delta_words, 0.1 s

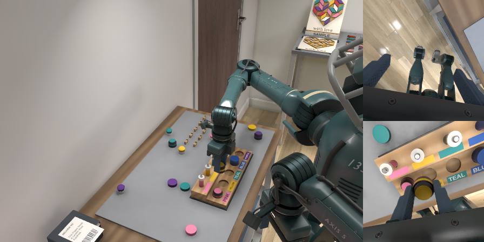R 116 794 888, 0 100 0, 59 0 81, 34. L 188 626 443, 0 100 0, -27 0 96, 110. Base. Camera 913, -1 56 83, 100 3 0

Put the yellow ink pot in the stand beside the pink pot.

R right 14 down 38 away 4 tipaway 0 close 34 L left 1 B500500500
